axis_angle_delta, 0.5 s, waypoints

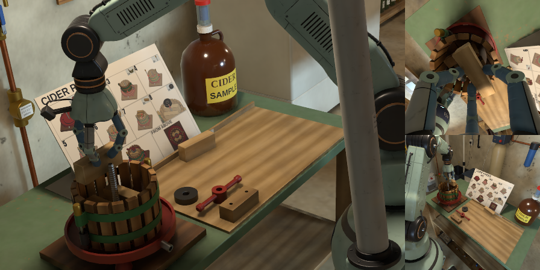R 464 303 229, 4 2 -100, 52 -86 0, 35, tips 0 -24 145, 26 14 146, -20 10 145. Base. Camera -475 1050 865, 58 -67 -46, -78 -62 -8

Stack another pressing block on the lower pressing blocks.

position: -0.5 -0.1 -2.6; rotation: 0.95 0.31 0.08 0.1; gripper: 2.0; thumb: 0.0 0.4 -0.1; index: -1.0 -0.5 -0.4; middle: 0.5 -0.1 -0.2
base: 0.0 0.0 0.0
